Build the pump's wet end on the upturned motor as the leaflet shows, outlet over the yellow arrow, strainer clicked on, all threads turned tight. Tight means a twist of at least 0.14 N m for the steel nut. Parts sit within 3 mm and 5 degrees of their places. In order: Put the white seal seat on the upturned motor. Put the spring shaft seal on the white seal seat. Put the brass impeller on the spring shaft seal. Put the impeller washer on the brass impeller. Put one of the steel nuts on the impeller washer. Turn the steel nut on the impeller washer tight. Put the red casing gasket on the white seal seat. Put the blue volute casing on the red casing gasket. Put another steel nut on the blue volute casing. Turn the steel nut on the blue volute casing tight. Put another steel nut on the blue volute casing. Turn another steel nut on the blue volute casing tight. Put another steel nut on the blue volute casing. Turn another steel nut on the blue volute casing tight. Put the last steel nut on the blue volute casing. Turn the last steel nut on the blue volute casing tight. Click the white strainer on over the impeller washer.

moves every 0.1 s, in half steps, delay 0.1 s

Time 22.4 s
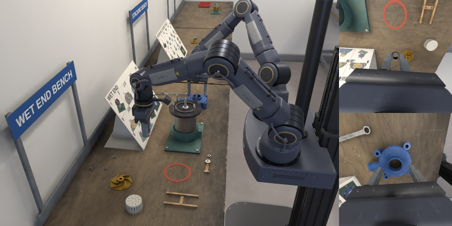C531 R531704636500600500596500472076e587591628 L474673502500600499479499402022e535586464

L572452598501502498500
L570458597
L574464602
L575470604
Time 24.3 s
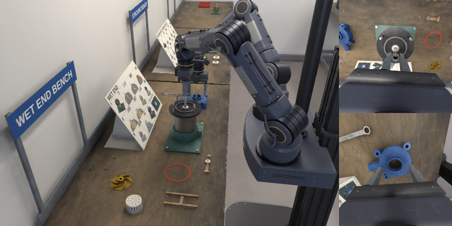C531 R531704636500600500596500472076e586591628 L512662558500600500477500403022e547580491

hold
L500510497
L500520497
L500522497
L501518498502500501500
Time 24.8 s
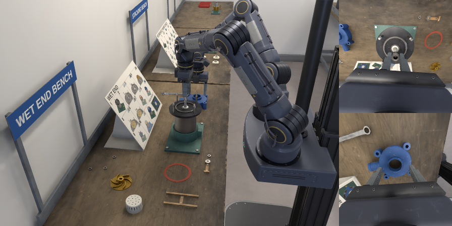C531 R531704636500600500596500472076e586591628 L512665558500600500477500403022e546580492

L501520498
L503526497
L501532498
L501536498
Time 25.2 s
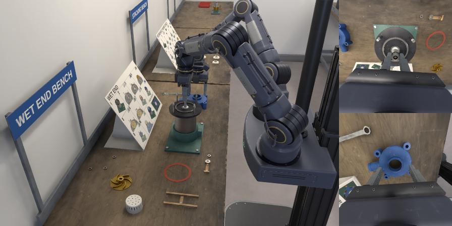C531 R531704636500600500596500472076e586591628 L512669558500600500477500403022e545581493

L501538496
L503532497501502498514
L503518497
L503506497500500500500
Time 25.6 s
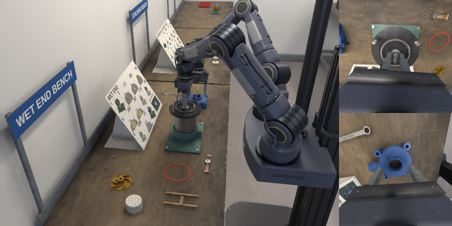C531 R531704636500600500596500472076e586591628 L512677558500600500477500403022e543583494

hold
hold
hold
hold
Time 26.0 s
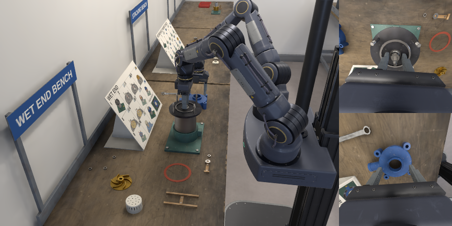C531 R531704636500600500596500472076e586591628 L512678558500600500477500403036e543583495

hold
L503474497
L503448497
L501430498
L497430495500500500516
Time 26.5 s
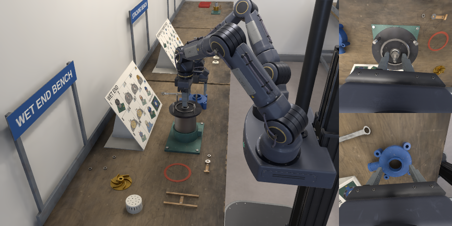C531 R531704636500600500596500472076e586591628 L512673558500600500477500403036e544582493

L487436481
L472450464
L450472441
L433494421
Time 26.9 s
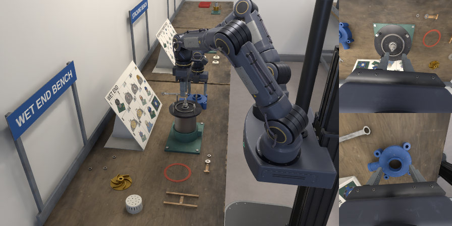C531 R531704636500600500596500472076e586591628 L509660554500600500477500403036e547579489

L422518410
L419536407
L419548407
L422554410
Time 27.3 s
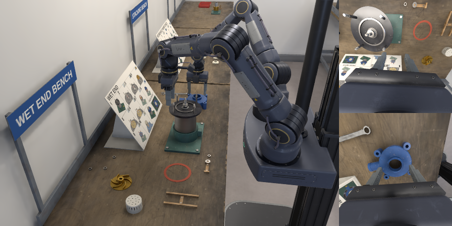C531 R531704636500600500596500472076e586591628 L493662537500600500477500403052e542580480

L425562412
L425566412e453542469
L426570413
L428572417
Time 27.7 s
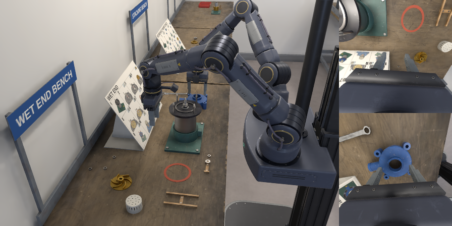C531 R531704636500600500596500472076e587591628 L477675519500600500477500403052e534587473

L430576419
L431578420
L431580423
L436578427
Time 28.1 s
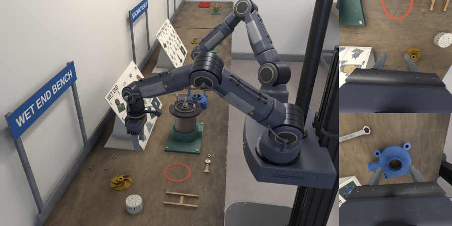C531 R531704636500600500596500472076e587591628 L461692501500600500477500403052e524599468

L442576432
L449568440
L462550455
L473534470
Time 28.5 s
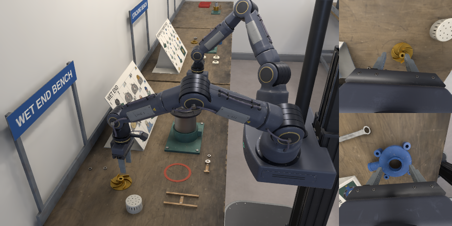C531 R531704636500600500596500472076e587591628 L449708487500600500477500403052e516614465

L487516484
hold
hold
hold
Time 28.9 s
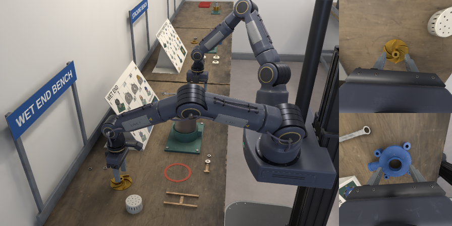C531 R531704636500600500596500472076e587591628 L445712483500600500477500403052e513620464

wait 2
L502498501
hold
L502498501
hold
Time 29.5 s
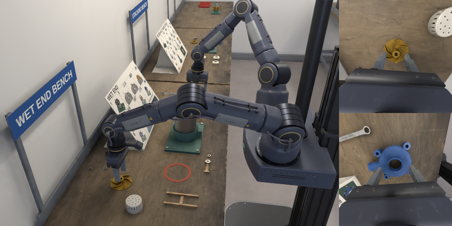C531 R531704636500600500596500472076e587591628 L445712484500600500477500403052e513620464

hold
L501502498
L501506498
L500510497
L498510499
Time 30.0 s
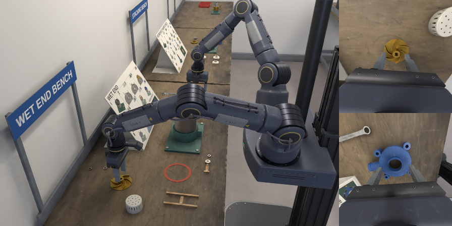C531 R531704636500600500596500472076e587591628 L445713484500600500477500403052e513620464

L498510499
L498510499
L500510497
L501510498
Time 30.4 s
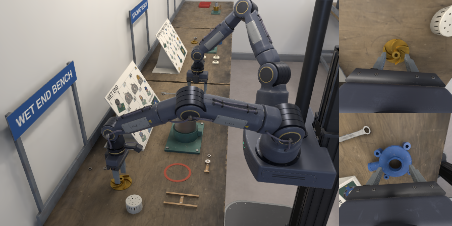C531 R531704636500600500596500472076e587591628 L444715484500600500477500403052e513622465

L501510498
L501508498
hold
hold
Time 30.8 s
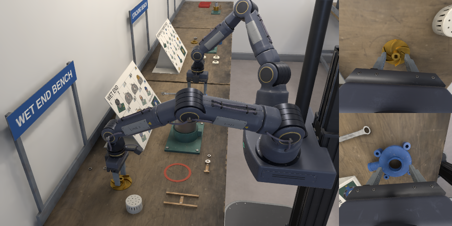C531 R531704636500600500596500472076e587591628 L444718483500600500477500403052e512624465

hold
L503498500500500500465
hold
hold
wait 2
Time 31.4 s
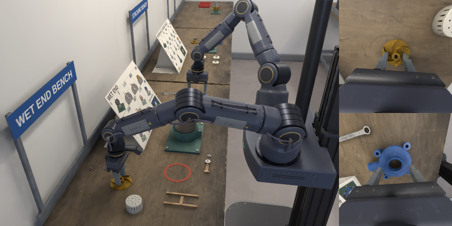C531 R531704636500600500596500472076e587591628 L444718483500600500477500403034e512624465

hold
hold
L501498498500500500492
L503486500
L506462502500504500500
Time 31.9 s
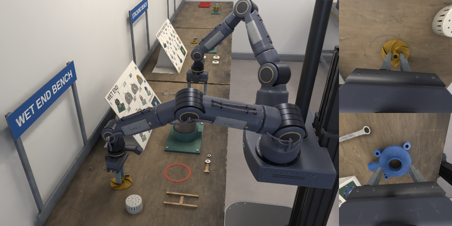C531 R531704636500600500596500472076e587591628 L444718483500600500477500403023e512624465

L513432513502512501500
L525412526500526500500
L538400539500536500500
L549402548500542500500
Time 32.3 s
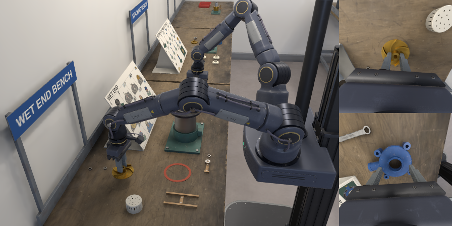C531 R531704636500600500596500472076e587591628 L447703487500600500464500407023e515615464

L554402554501544498500
L557406557501544498500e536442501
L559408564500544500500e536448504
L563412565500544500500
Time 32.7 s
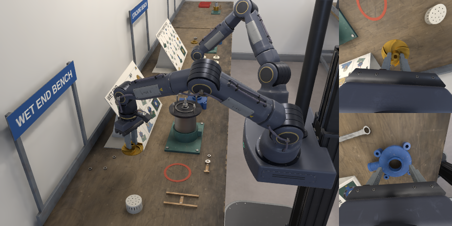C531 R531704636500600500596500472076e587591628 L458684499500600500437500422023e523600465

L566416567500544500500
L566422567500542500500
L568426572500542500500
L570432573500544497500
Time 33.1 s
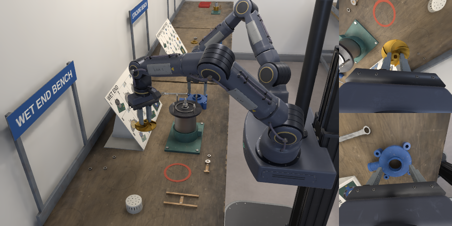C531 R531704636500600500596500472076e587591628 L472667514499600500416499446023e532589466

L573438578501544498500
L574446579500544500500
L579454583500544500500
L582466586500544500500
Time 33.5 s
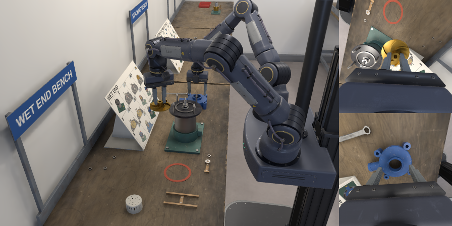C531 R531704636500600500596500472076e587591628 L487655530500600500403500475023e537584471

L583484584500542500500
L580502582500542500500
L573516575501538498500
L560528562501534498500
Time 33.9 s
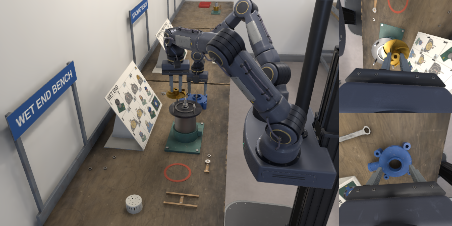C531 R531704636500600500596500472076e587591628 L503653549500600500400500506023e540582479

L544530544500526500500
L528526529502518501500
L519516515502510501500
hold
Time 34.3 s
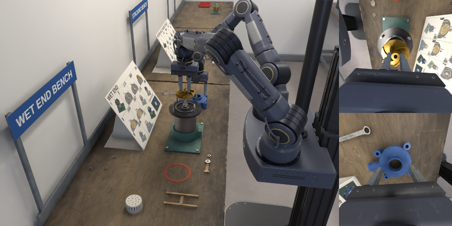C531 R531704636500600500596500472076e587591628 L512660558500600500403500523023e539584486

hold
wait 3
L501498496
hold
hold
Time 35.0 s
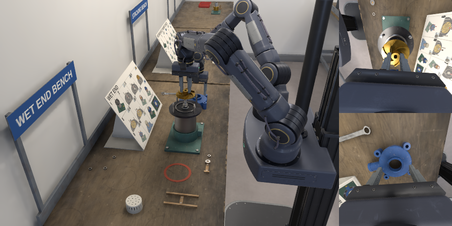C531 R531704636500600500596500472076e587591628 L512660558500600500403500524023e539584486

hold
L503500497
L501504498500502500500
L500508497
L501510498
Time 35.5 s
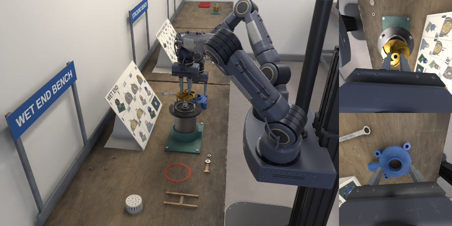C531 R531704636500600500596500472076e587591628 L512661558500600500403500525023e539584486

L503508497
L501508498
L501510498
L503510497
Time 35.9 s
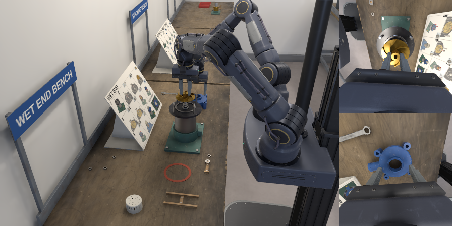C531 R531704636500600500596500472076e587591628 L512663558500600500403500525023e538585486

L503508497
L501508498
L501508498e487508500
L501508498e488508498
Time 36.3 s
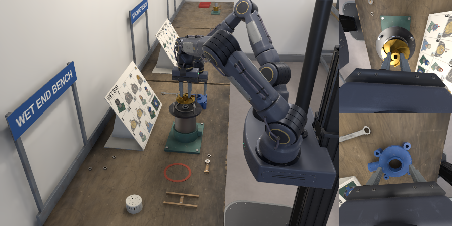C531 R531704636500600500596500472076e587591628 L512666558500600500403500525023e538586487

L503508497e494506501
L503510497e497506503
L501510496e496504505
L501510496
